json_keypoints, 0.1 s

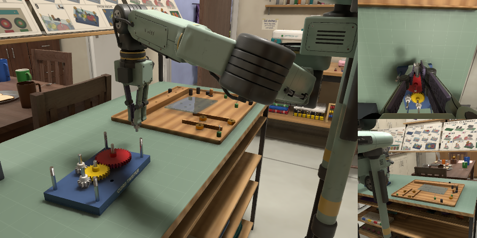R 600 221 119, 1 0 -100, -100 -2 -1, 15. Base. Camera 166 795 384, 43 -83 -36, -88 -47 0
{"arm": {"points": [598.9, 221.1, 239.3, 617.3, 221.3, 119.5, 582.6, 220.4, 119.2]}, "base": [0.0, 0.0, 0.000]}

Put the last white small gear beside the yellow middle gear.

{"arm": {"points": [585.8, 272.2, 236.5, 600.5, 272.3, 116.5, 571.6, 272.0, 116.4]}}
